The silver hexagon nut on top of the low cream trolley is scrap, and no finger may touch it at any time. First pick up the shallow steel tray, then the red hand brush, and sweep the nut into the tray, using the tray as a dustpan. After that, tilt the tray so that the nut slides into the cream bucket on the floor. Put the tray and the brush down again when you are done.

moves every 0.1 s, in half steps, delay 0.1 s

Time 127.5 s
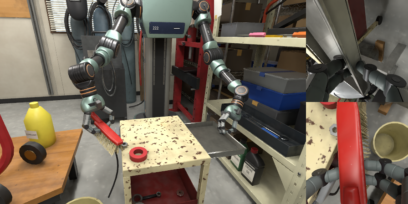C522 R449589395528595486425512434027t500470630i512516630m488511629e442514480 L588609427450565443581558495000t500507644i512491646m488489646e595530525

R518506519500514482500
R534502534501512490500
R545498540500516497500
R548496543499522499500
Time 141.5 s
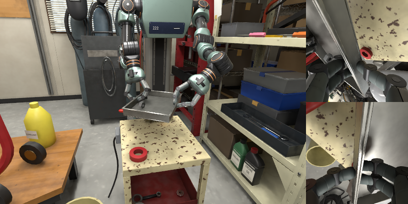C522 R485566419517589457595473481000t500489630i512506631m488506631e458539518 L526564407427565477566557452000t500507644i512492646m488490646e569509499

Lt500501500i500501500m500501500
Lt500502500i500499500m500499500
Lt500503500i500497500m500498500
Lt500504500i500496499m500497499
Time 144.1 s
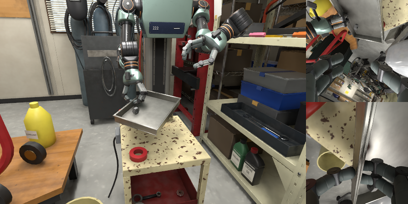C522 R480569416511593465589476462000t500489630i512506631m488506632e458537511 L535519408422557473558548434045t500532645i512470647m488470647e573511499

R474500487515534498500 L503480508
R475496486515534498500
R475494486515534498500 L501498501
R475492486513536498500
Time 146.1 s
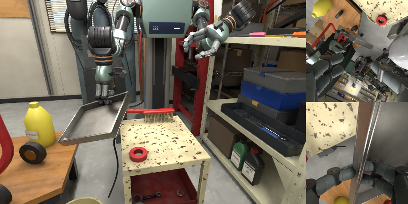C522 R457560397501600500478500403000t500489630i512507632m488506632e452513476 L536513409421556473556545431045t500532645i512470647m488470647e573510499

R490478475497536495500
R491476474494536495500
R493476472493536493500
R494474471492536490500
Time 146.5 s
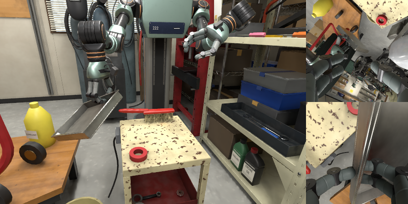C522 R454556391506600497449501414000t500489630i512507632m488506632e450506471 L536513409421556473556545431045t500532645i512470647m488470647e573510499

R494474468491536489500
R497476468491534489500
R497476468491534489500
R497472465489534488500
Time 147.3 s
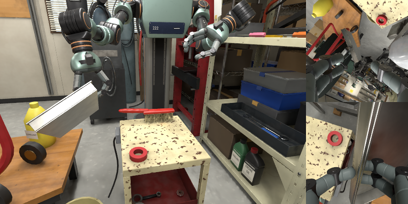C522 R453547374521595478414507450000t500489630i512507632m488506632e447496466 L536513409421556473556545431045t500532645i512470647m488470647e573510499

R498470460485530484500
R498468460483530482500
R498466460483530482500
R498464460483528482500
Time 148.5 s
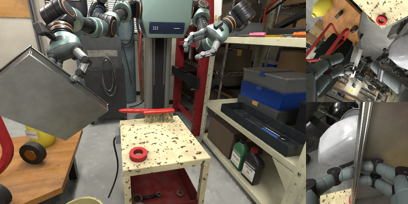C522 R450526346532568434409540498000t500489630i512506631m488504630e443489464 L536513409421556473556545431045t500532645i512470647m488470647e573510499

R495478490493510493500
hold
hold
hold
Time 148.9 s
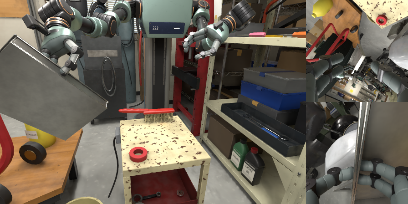C522 R448522342530561427412548504000t500489630i512506631m488504630e443489464 L536513409421556473556545431045t500532645i512470647m488470647e573510499

hold
hold
R503492505501500501500t500514491i500487492m500488491
hold
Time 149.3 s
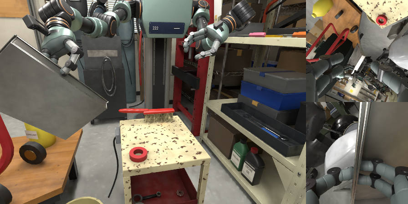C522 R448522342530561427412548504000t500489630i512506631m488504630e443489464 L536513409421556473556545431045t500532645i512470647m488470647e573510499

hold
R502494507
hold
R500492503500502500500
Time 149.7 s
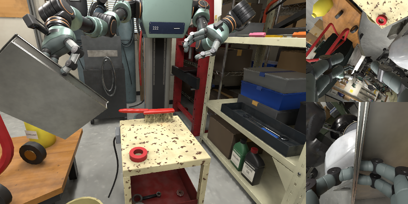C522 R449522343530562427412548504000t500490630i512506631m488504630e443489464 L536513409421556473556545431045t500532645i512470647m488470647e573510499

R494478492493510493500
R488464481486516485500
R485464481486516485500
R489470488490512491500
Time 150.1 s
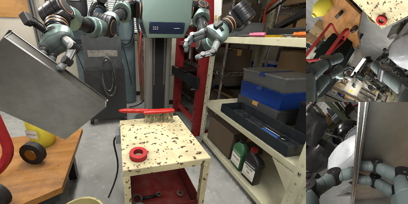C522 R447519340529557423416553507000t500490630i512506631m488504630e443488464 L536513409421556473556545431045t500532645i512470647m488470647e573510499

R494482497493508496500
R499490501
Rm500489492
hold
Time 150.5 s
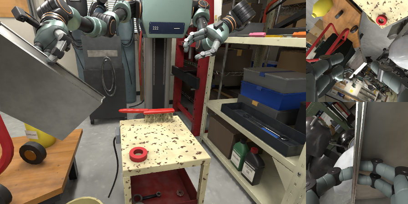C522 R445515337527551418419558509000t500490630i512506631m488504630e442488464 L536513409421556473556545431045t500532645i512470647m488470647e573510499

hold
R502498507 L502502504
R502506507e503504497 L502510504e501510499
R502518504e501514496 L500520503e501520499
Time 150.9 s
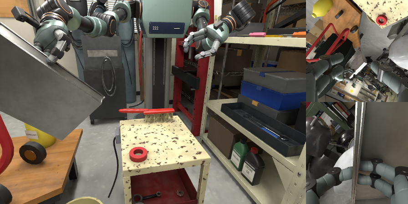C522 R445516337527551418419558509000t500490630i512506631m488504630e442489464 L536514409421556473556545431045t500532645i512470647m488470647e573511499

R502526504e503524494 L501530501e501530496
R502532504500500500500e503530497 L501536501e503536497
R500540506e503536497 L502544504e501542499
R500544506e503536497 L502548504e501544501
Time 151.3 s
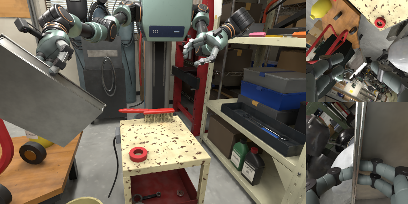C522 R445522337527551418419558509000t500490630i512506631m488504630e442494464 L536520409421556473556545431045t500532645i512470647m488470647e573516499

R502542504e503534497 L502544504e501540499
R503536505e503534497 L503540503e501538499
R503534505e503534497 L501538501e501538499
R502532504e503534497 L500534503e501536496
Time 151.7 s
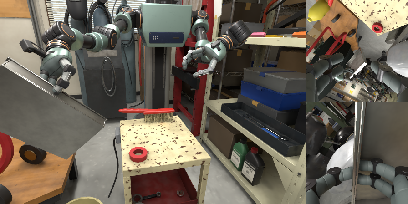C522 R445534337527551418419558509000t500490630i512506631m488504630e442506464 L536532409421556473556545431045t500532645i512470647m488470647e573528500

R502534504e503536497 L500536503e500540497
R502536504e503536497 L501538501e501540499
R503538505e503536497 L503542503e501540499
R503534505t500514490i500487491m500489493e503534497 L502538504e501538499
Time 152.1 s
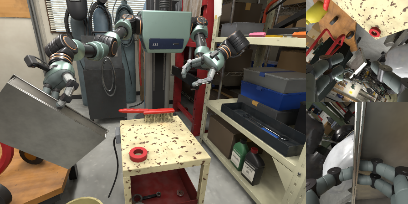C522 R445543337527551418419558509000t500490630i512506631m488504630e442515464 L536541409421556473556545431045t500532645i512470647m488470647e573537499

R500532506e503534497 L502536504e501538499
R500536506e503536497 L500540503e501540499
R502536504e503534497 L501538501e501538499
R502534504e503534497 L501538501e501538499
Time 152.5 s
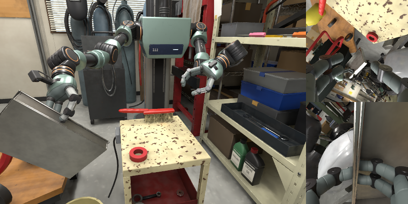C522 R445551337527551418419558509000t500490630i512506631m488504630e442524464 L536550409421556473556545431045t500532645i512470647m488470647e573546499

R502534504e503534497 L503538503e501540499
R500532506e503534497 L502536504e501538499
R502532504e503534497 L500534503e501536499
R502532504e503534497 L500534503e500538497
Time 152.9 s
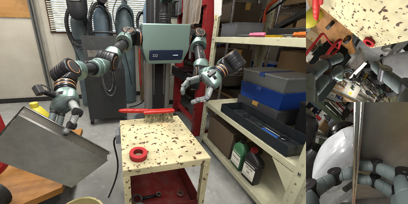C522 R445560337527551418419558509000t500490630i512506631m488504630e442532464 L536558409421556473556545431045t500532645i512470647m488470647e573555499

R502538504e503536497 L501540501e501540499
R502536504e503536497 L501540501e501540499
R502534504e501536499 L501538501e501540499
R502534504e501536499 L502538504e501540499
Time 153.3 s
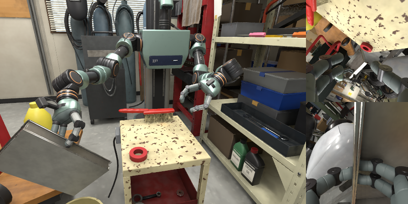C522 R445568337527551418419558509000t500490630i512506631m488504630e442539464 L536566409421556473556545431045t500532645i512470647m488470647e573561499

R500536506e501536499 L502538504e501540499
R500536506e501536499 L500538503e501538499
R502530504e503534497 L501534501e501536499
R502522504e503532497 L501526501e501534496
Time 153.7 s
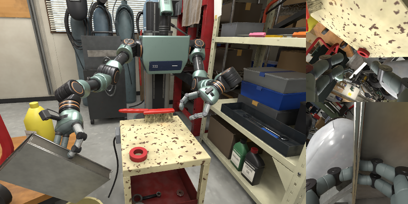C522 R445577337527551418419558509000t500490630i512506631m488504630e442548464 L536575409421556473556545431045t500532645i512470647m488470647e573570499

R502514504e501526496 L501518501e501528496
R500504503e503510497 L500508503e501514496
hold
Rm500490494
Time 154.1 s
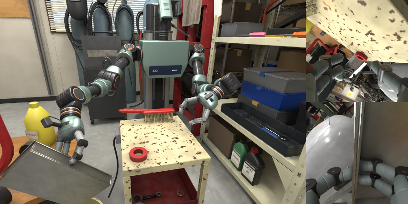C522 R445581337527551418419558509000t500490630i512506631m488504630e442554464 L536580409421556473556545431045t500532645i512470647m488470647e573576499

hold
hold
L501498501
R499494510497498500500
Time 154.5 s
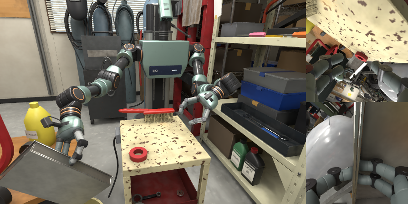C522 R445581337527551418419558509000t500490630i512506631m488504630e442554464 L536579409421556473556545431045t500532645i512470647m488470647e573576499

R495492520492496500500
R492490533484494499500
R491490546477490496500
R487488556473486494500
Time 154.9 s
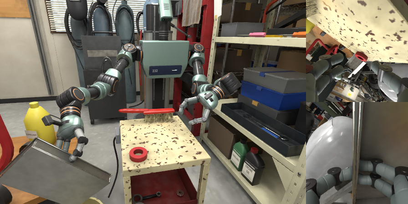C522 R444580341530546416419559504000t500490630i512506631m488504630e439561468 L536579409421556473556545431045t500532645i512470647m488470647e573576499

R485490559473486494500
R485492559470486495500
R486494557470486495500
R485498559471486493500
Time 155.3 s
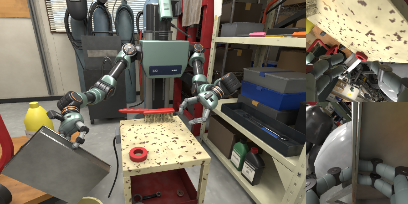C522 R442579352540527412423562484000t500490630i512506631m488504630e427574482 L536579409421556473556545431045t500532645i512470647m488470647e573576499

R485500559471486493500
R483504555471488493500
R482506553471488490500
R480508552471486490500
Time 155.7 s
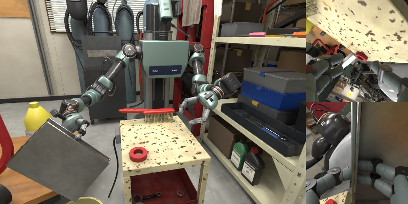C522 R437580366550503414430560462000t500490630i512506631m488504630e416580497 L536579409421555473556545431045t500532645i512470647m488470647e573576499

R477510549471486490500
R476512548468486490500
R476514545470486489500
R475516542471488490500
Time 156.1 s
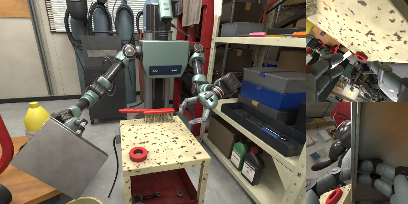C522 R432583376558482421440556443000t500490630i512506631m488504630e414581499 L536579409421556473556545431045t500532645i512470647m488470647e573576499

R475518540472488489500
R478516534475488491500
R484512526481490494500
R494504516488494495500
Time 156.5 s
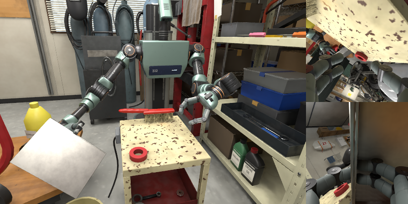C522 R427587384562464431449549429000t500490630i512506631m488504630e419579492 L536579409421556473556545431045t500532645i512470647m488470647e573576499

R499498510
hold
R503494503499500501500
hold
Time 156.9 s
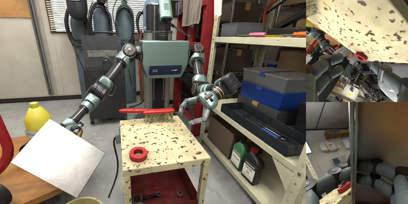C522 R426588385563461433451547427000t500490630i512506631m488504630e420578490 L536579409421556473556545431045t500532645i512470647m488470647e573576499

R503494503497500500500
hold
hold
R511478499492498506500
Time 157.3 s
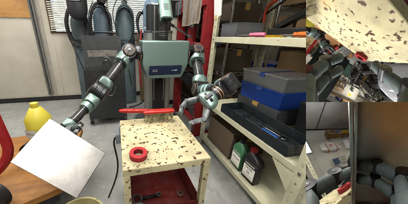C522 R426588385563460433451547426000t500490630i512506631m488504630e420578490 L536579409421556473556545431045t500532645i512470647m488470647e573576499

R521460495485494511500t500514489m500491495
R532442491480492517500
R542434492476490521500
R546430493471488523500
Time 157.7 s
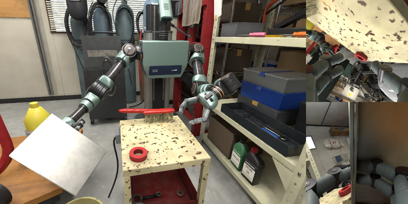C522 R430581384568459439451537421000t500490630i512506631m488504630e421575487 L536579409421556473556545431045t500532645i512470647m488470647e573576499

R548432497471488523500
R550436499470488524500
R548442503472488526500
R548448506472488526500
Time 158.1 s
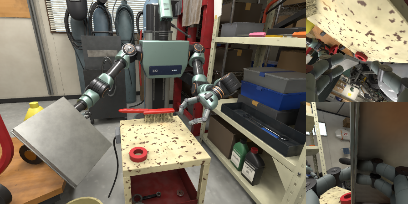C522 R440568383579460454455512412000t500490630i512506631m488504630e423570481 L536579409421556473556545431045t500532645i512470647m488470647e573576499

R549452509472490526500
R549456509472490526500 L509492502499500499500
R547462510472488526500 L517488502496498496500
R547466510472488526500 L524482500494498495500
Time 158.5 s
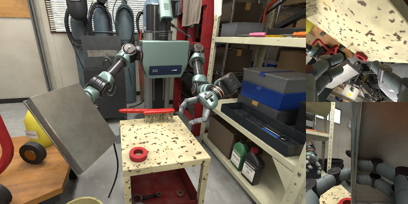C522 R451558384590469470463483409000t500490630i512506631m488504630e425565476 L537579409422556472557544430045t500532645i512470647m488470647e574576499

R546472512472488526500 L528482501494498495500
R545478513472490526500 L533474502494496492500
R545480513472490526500i500486490m500492496 L538472502492496490500
R542486513473488527500 L541468502491496489500
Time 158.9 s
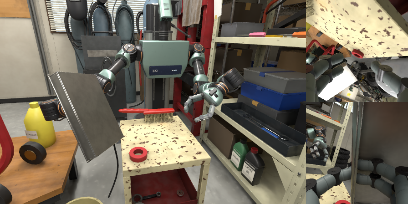C522 R460554386596480481475462411000t500490630i512506631m488504630e427562473 L543575409425558468560539430045t500532645i512470647m488470647e576576499

R542488513473488527500 L544468505491496489500
R542494513473490527500 L544466505489496488500
R540498515473490527500 L544466505489496488500
R539502513472488526500 L543464506491494489500
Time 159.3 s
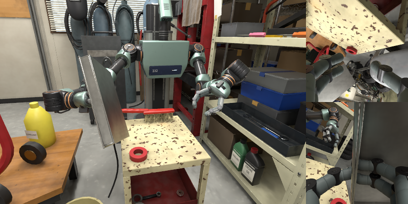C522 R469553389600497492491442419000t500490630i512506631m488504630e430560471 L552569409431562462565529430045t500532645i512470647m488470647e580575498

R537504512472488526500 L543466509491494489500
R535506512473488527500 L540468509491496489500
R535510512473488527500 L537470509491496489500
R533512511474488525500 L530474508494496492500
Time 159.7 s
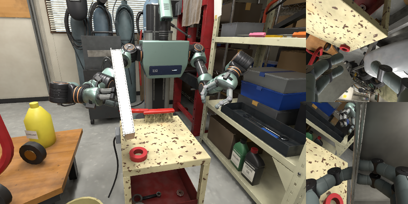C522 R477555391599515500511427432000t500490630i512506631m488504630e434559469 L561562410438565455570518431045t500532645i512470647m488470647e585574498

R530514511474488525500 L525478509495496493500
R529516510473488527500 L520482507495498493500
R529520510472488526500 L516486506497498495500
R527520508473486524500 L507490504
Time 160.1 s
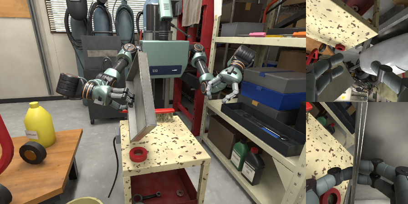C522 R483560393594534504531420448000t500490630i512506631m488504631e438559467 L567558412444566451572511432045t500532645i512470647m488470647e588573498

R526522510474486525500 L503494503
R525522509473488527500
R526526510473488524500
R525526509473486524500
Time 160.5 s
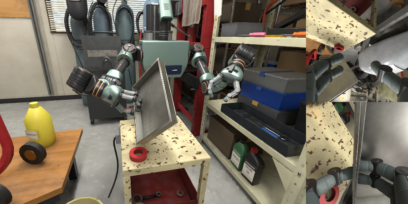C522 R488566394585552504551420468000t500490630i512506630m488505631e443561467 L568557412445567451573510432045t500532645i512470647m488470647e588572497

R522526509474486525500
R522524509474486525500i500487491m500490493
R520526510474486523500
R520526510474486523500
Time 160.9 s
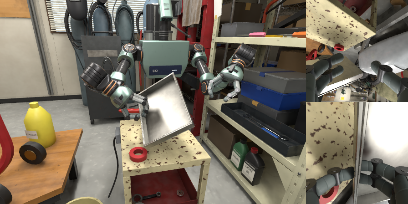C522 R493573396573568501568427489000t500490630i512506630m488505632e448565468 L568557412445567451573510432045t500532645i512470647m488470647e588572497

R518526510474486523500
R519526512473486524500
R516524512474486523500
R516524515474486523500
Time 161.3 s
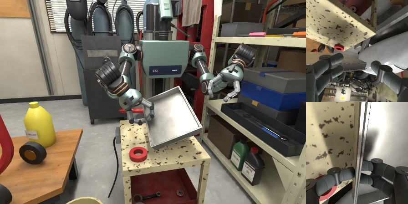C522 R496579398561579493580440510000t500490630i512506631m488506632e454571471 L568557412445567451573510432045t500532645i512470647m488470647e588572497

R516524515474486523500
R517522518474488523500
R512518519476488521500
R508512518480490517500m500488493
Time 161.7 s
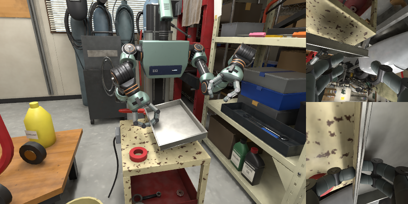C522 R500585400547587483587459528000t500490630i512506631m488506632e461578476 L568557412444567451573510432045t500532645i512470647m488470647e588572497

R506508514485494511500
R503502508
hold
Ri500487492m500487491
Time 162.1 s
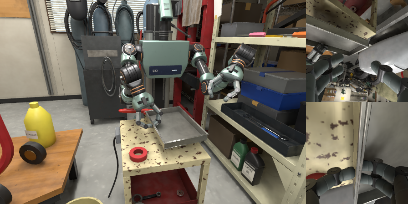C522 R501588403540588475588471536000t500490630i512506631m488506632e465583480 L568557412444567451573510432045t500532645i512470647m488470647e588572497

hold
hold
hold
R499496499 L499498501
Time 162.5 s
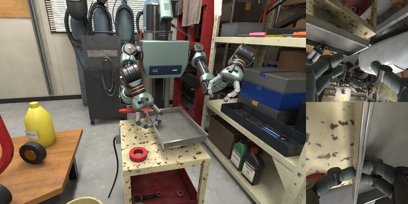C522 R501588403540588475588470536000t500490630i512506631m488506632e464583480 L568557412444567451573510432045t500532645i512470647m488470647e588572497

L500500500
R499496499
hold
hold
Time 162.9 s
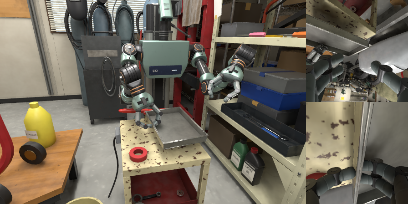C522 R500588402540588475588470536000t500490630i512506631m488506632e464583480 L568557412444567451573510432045t500532645i512470647m488470647e588572497

hold
R499516504497502497500
R497536506494504497500
R495546506494504497500
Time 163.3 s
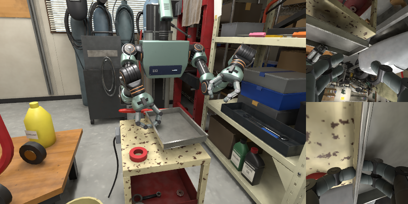C522 R500591403540588474589470536000t500490630i512506631m488506632e463586483 L568557412444567451573510432045t500532645i512470647m488470647e588572497

R496544504m500486490
R499538504
R500528503
R500514503
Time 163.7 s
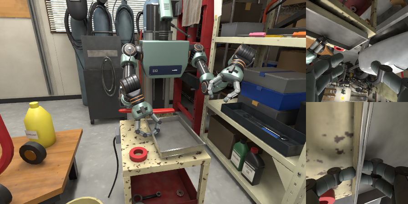C522 R500600403540587472589471535000t500490630i512506631m488506632e462590487 L568557412444567451573510432045t500532645i512470647m488470647e588572497

hold
R499500501 L499498501
hold
R500502500t500511492i500490494m500489492
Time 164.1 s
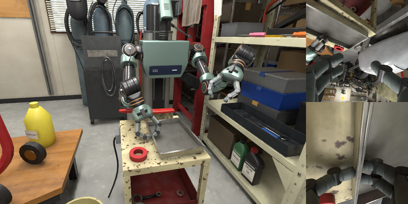C522 R500601403540587471589471535000t500490630i512506631m488506632e462590487 L568557412444567451573510432045t500532645i512470647m488470647e588572497

Rt500504498i500496499m500496498
Rt500499500i500501500m500501500
Rt500498500i500502500m500502500
Rt500497500i500503500m500503500
Rt500495500i500504500m500504500
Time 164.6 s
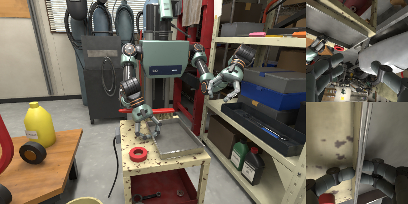C522 R500601403540587471589470535002t500488630i512507630m488508632e462590487 L568557412444567451573510432045t500532645i512470647m488470647e588572497

Rt500488501i500513500m500513499
Rt500483500i500525499m500516498
R500498503t500483500i500524499m500518498
Rt500484501i500513500
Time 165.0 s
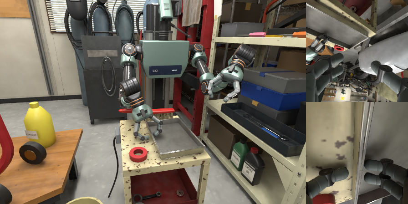C522 R500601403540587471589470535034t500474629i512527630m488523631e462590487 L568557412444567451573510432045t500532645i512470647m488470647e588572497

Rt500488502i500503501m500507500
Rt500490502
Rt500491503
Ri500499500
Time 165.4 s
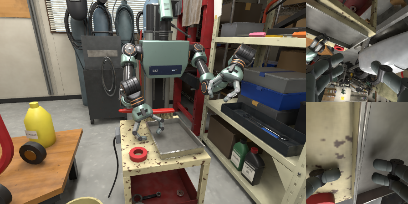C522 R500601403540587471589471535047t500466628i512531631m488530631e462590487 L568557412444567450573510432045t500532645i512470647m488470647e588572497

Rt500494502
Rt500496502
hold
Rt500497503
R497504500t500498503
R496490502500502497500
R495472506498502493500t500498502
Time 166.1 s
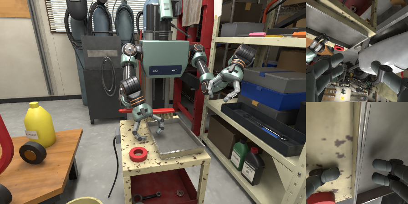C522 R500600403540587471589471535048t500465631i512530631m488530631e462590487 L568557412444567451573510432045t500532645i512470647m488470647e588572497

R493450510498502490500t500501500
R491436516498504487500t500504499
R490426523496504483500t500505498
R490422532496504483500
